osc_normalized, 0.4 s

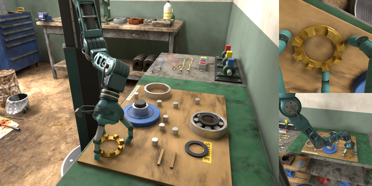R 556 10 27, 0 0 -100, -73 68 0, 115, tips 0 -81 152, 50 29 152, -50 29 152. Base. Camera 1130 -70 502, -85 27 -46, 31 95 -1

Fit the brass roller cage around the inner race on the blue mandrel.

[0.000, 0.000, 0.000, 0.000, 0.000, 0.000, -0.09, 0.000, 0.099, -0.001, -0.112, -0.066, -0.006, 0.063, -0.038, 0.000, 0.000, 0.000, 0.000]
